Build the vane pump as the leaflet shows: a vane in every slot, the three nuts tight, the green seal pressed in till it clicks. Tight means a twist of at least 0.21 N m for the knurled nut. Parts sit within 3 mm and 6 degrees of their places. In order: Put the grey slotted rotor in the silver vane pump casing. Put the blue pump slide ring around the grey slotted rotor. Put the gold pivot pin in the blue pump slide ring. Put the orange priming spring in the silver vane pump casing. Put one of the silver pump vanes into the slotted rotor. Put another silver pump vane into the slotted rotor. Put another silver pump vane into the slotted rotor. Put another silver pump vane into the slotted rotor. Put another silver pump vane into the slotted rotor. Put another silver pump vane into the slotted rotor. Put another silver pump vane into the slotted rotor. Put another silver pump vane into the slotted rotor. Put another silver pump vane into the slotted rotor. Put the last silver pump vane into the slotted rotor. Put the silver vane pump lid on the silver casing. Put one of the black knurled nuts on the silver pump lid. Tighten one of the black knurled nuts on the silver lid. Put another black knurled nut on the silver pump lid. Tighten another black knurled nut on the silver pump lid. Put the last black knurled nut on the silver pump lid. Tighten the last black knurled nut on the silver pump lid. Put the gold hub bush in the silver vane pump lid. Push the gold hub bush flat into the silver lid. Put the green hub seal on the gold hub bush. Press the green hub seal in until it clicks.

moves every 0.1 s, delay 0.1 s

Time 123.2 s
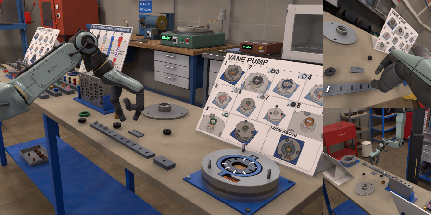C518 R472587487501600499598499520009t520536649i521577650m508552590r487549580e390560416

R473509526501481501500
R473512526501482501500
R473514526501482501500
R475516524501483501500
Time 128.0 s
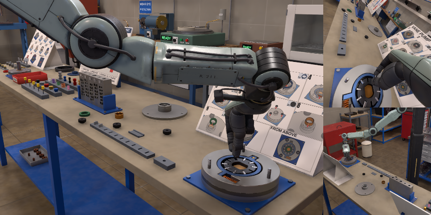C518 R547590433499600500497500600001t520541649i522570650m508554576r487552568e468519408

hold
hold
R502502499
R502505498500500499500
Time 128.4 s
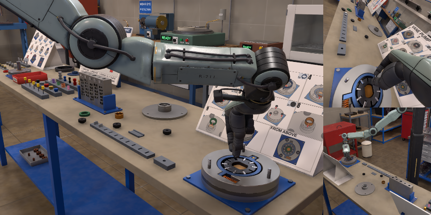C518 R547591433500600500497500600001t520542649i522570650m508554576r487552568e468519408

R502505498
R500505500
R500503500
hold
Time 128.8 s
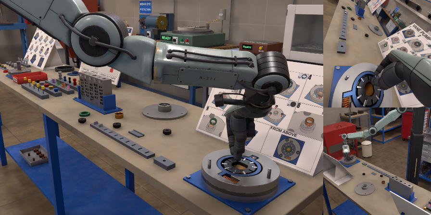C518 R547593433501600500497500600001t520542649i522570650m508554576r487552568e469518407

R500500500
hold
Rt502507498i500494498
Rt501502499i500498499
Rt500499500i500501500
